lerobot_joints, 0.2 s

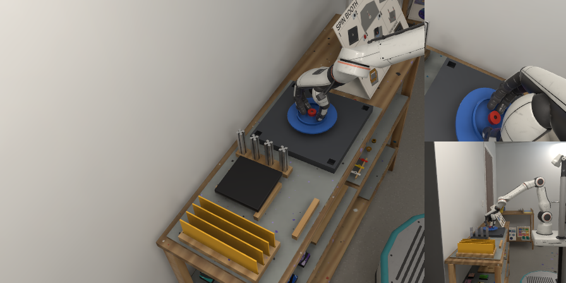R joints -12 5 116 -43 35 46, 623 75 88, -2 0 -100, 96 -29 -2, 35, tips 21 38 176, 34 93 178, 9 95 178, -14 57 94, -30 55 85. Torso joints 455. Base. Camera 158 1031 1159, 47 -48 -74, -81 -56 -15
{"j1.pos": -12.0, "j2.pos": 5.4, "j3.pos": 116.3, "j4.pos": -43.5, "j5.pos": 35.3, "j6.pos": 45.8, "grip.pos": 26, "thumb_x.pos": 21.0, "thumb_y.pos": 37.5, "thumb_z.pos": 176.2, "index_x.pos": 33.8, "index_y.pos": 93.4, "index_z.pos": 178.1, "middle_x.pos": 8.7, "middle_y.pos": 95.1, "middle_z.pos": 178.0, "ring_x.pos": -13.9, "ring_y.pos": 57.3, "ring_z.pos": 94.2, "little_x.pos": -30.0, "little_y.pos": 55.3, "little_z.pos": 84.6, "t1.pos": 454.9, "forward.pos": 0.0, "left.pos": 0.0, "turn_left.pos": 0.0}

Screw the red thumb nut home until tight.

{"j1.pos": -9.1, "j2.pos": 4.2, "j3.pos": 118.2, "j4.pos": -31.7, "j5.pos": 28.2, "j6.pos": 30.4, "grip.pos": 30, "thumb_x.pos": 21.1, "thumb_y.pos": 33.0, "thumb_z.pos": 177.6, "index_x.pos": 33.8, "index_y.pos": 95.3, "index_z.pos": 178.1, "middle_x.pos": 8.8, "middle_y.pos": 94.9, "middle_z.pos": 178.0, "ring_x.pos": -14.0, "ring_y.pos": 57.8, "ring_z.pos": 93.7, "little_x.pos": -30.4, "little_y.pos": 56.1, "little_z.pos": 84.1, "t1.pos": 454.9, "forward.pos": -0.1, "left.pos": -0.1, "turn_left.pos": 0.0}
